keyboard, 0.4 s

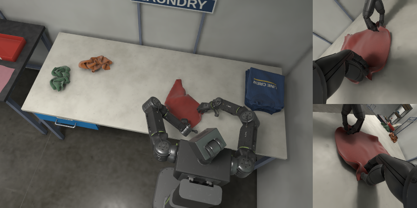R 381 1653 770, -1 100 1, -98 -1 21, 1, tips 14 39 100, 17 52 105, 3 53 105, -11 48 102, -23 49 92. L 243 1653 656, 0 100 0, -5 0 -100, 0, tips 14 -39 100, 18 -52 106, 3 -51 105, -10 -46 103, -23 -47 92. Base. Camera 2467, 2 89 45, 100 -2 0

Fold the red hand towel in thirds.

R> a3 r26 w4 i5 q1 l1 x1 L> a3 r26 w4 x1 thumb 0 -1 -1 index -1 1 0 middle 0 1 0
